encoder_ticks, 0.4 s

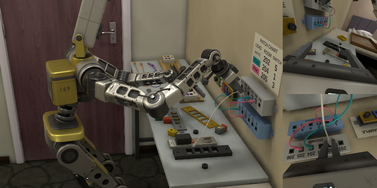R joints 86 61 -54 78 66 -81 18, 594 -451 282, 67 -8 -74, 12 99 0, 13. L joints 52 -4 -49 69 -87 43 -53, 504 -220 157, 10 -98 -15, -100 -10 0, 110. Torso joints 337. Base. Camera -307 -1661 939, 32 85 -42, 93 -36 0
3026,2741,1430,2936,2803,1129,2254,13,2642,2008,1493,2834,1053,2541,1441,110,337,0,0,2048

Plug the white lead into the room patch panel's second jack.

3072,2681,1420,2855,2798,1044,2287,9,2642,2008,1493,2835,1054,2542,1441,110,337,0,0,2048
